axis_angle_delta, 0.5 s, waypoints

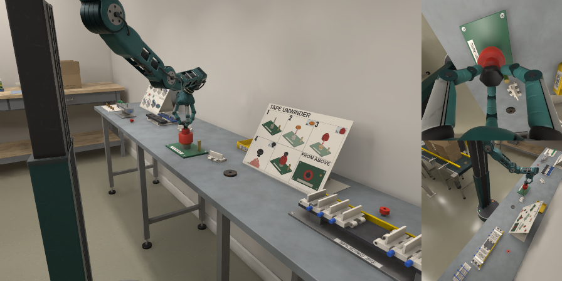R 433 376 148, 0 -1 -100, 83 -56 0, 40, tips 0 -29 152, 24 14 152, -25 14 152. Base. Camera 56 -1075 517, 32 90 -30, 94 -33 0

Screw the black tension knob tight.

position: -0.1 0.0 0.0; rotation: 0.00 -0.01 -1.00 61.0; gripper: 2.4; thumb: 0.0 1.5 -0.5; index: -1.7 -1.0 -0.8; middle: 1.9 -1.2 -0.9
base: 0.0 0.0 0.0
